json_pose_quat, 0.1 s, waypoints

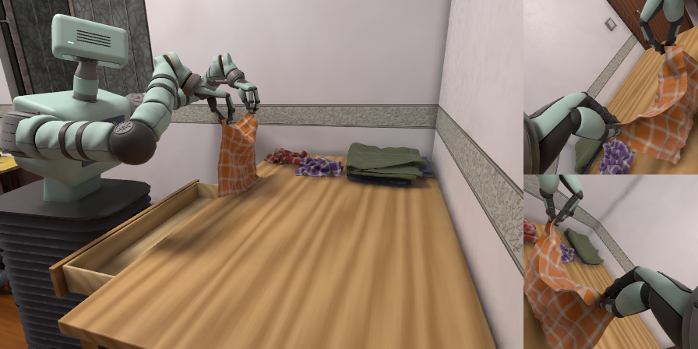R 539 19 1014, 25 6 -97, 95 19 26, 0, tips 14 35 104, 18 46 106, 5 42 105. L 568 208 1016, 22 -13 -97, -85 47 -25, 0, tips 12 -35 105, 18 -41 105, 3 -38 105. Base. Camera 843 -876 1160, -22 93 -31, 98 21 -4
{"right": {"position": [0.539, 0.019, 1.014], "rotation": [0.080, 0.627, 0.768, 0.102], "gripper": 0.000, "thumb": [0.014, 0.035, 0.104], "index": [0.018, 0.046, 0.106], "middle": [0.005, 0.042, 0.105]}, "left": {"position": [0.568, 0.208, 1.016], "rotation": [0.061, -0.502, 0.855, -0.111], "gripper": 0.000, "thumb": [0.012, -0.035, 0.105], "index": [0.018, -0.041, 0.105], "middle": [0.003, -0.038, 0.105]}, "base": [0.000, 0.000, 0.000]}

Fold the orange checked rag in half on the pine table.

{"right": {"position": [0.539, 0.002, 1.015], "rotation": [0.080, 0.634, 0.763, 0.098], "thumb": [0.017, 0.064, 0.088], "index": [0.016, 0.024, 0.094], "middle": [0.004, 0.034, 0.100]}, "left": {"position": [0.566, 0.195, 1.017], "rotation": [0.061, -0.496, 0.859, -0.112], "thumb": [0.017, -0.067, 0.086], "index": [0.015, -0.020, 0.093], "middle": [0.005, -0.027, 0.098]}, "base": [0.001, -0.001, 0.000]}
